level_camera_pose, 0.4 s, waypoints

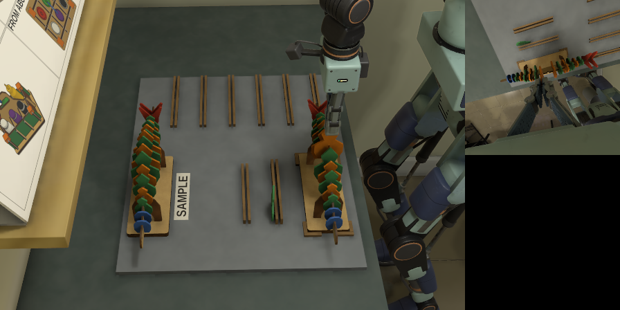R 187 868 920, 2 100 1, -1 -1 100, 3. Base. Camera 1097, -1 72 70, 100 1 0
R547717480502600501499499600003 B500500500

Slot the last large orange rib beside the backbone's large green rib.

R547720480502600501499499600000
